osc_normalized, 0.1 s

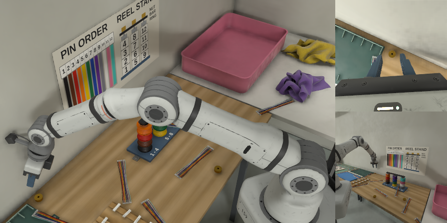R 725 -403 899, 31 -14 -94, -42 -91 0, 40. Base. Camera 627 495 1896, -27 -70 -66, -93 36 1

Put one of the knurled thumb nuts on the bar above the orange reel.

[0.002, 0.001, -0.107, 0.000, 0.000, 0.000, 0.27, 0.000, 0.000, 0.000]
